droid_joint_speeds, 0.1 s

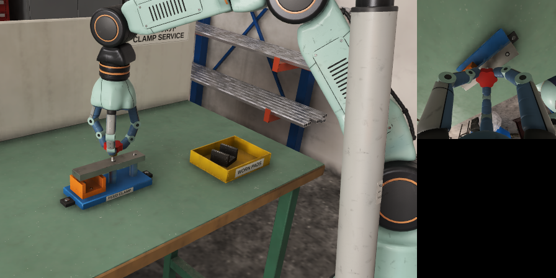R joints -32 23 82 -6 66 -169, 451 278 108, -1 0 -100, -92 -39 1, 28, tips 0 -21 146, 19 11 146, -20 12 146. Torso joints 145. Base. Camera -306 719 536, 66 -63 -42, -65 -75 11

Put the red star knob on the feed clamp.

[0.00, 0.02, 0.03, 0.00, -0.06, 0.00, 0.91, 0.000, 0.000, 0.000, 0.000, 0.000, 0.000, 0.000, 0.000, 0.000, 0.000, 0.000, 0.000, 0.00]
